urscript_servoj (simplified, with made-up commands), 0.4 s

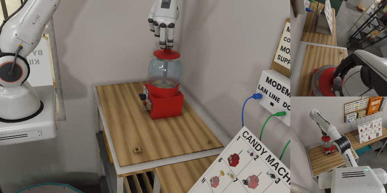R joints -12 31 61 -57 125 90, 673 85 359, 19 28 -94, -50 -80 -33, 24, tips 22 44 176, 33 88 177, 8 90 178, -14 61 79, -31 59 72. Torso joints 589. Base. Camera 248 -882 701, 28 81 -51, 95 -30 5
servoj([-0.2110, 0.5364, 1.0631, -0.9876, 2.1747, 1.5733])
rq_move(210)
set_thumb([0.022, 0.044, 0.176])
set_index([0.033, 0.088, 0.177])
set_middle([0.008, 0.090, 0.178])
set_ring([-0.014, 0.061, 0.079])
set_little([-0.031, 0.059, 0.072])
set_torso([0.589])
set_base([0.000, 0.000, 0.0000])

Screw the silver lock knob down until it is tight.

servoj([-0.1701, 0.6583, 0.8724, -0.9587, 2.4851, 2.2102])
rq_move(238)
set_thumb([0.023, 0.059, 0.172])
set_index([0.032, 0.082, 0.176])
set_middle([0.008, 0.082, 0.175])
set_ring([-0.015, 0.061, 0.079])
set_little([-0.030, 0.059, 0.072])
set_base([0.000, 0.000, 0.0001])
